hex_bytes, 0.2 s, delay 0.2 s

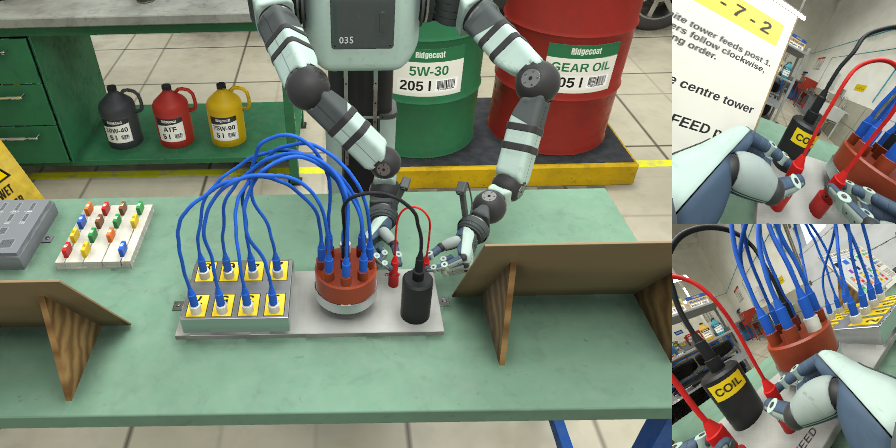R 93 795 861, 48 26 -84, -86 -1 -50, 3, tips 14 28 104, 15 49 106, 6 38 53, -8 37 47. L 161 793 856, -94 25 -25, -26 -2 97, 3, tips 14 -28 104, 14 -49 106, 5 -38 52, -9 -36 47. Base. Camera 856, -1 63 78, 100 2 0

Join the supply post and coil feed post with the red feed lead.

7B87ED8037FF7F580AFFF80080080080080080080080080080080080079F81980F8037F37ECFFF800800800800800800800800800800800800800800800
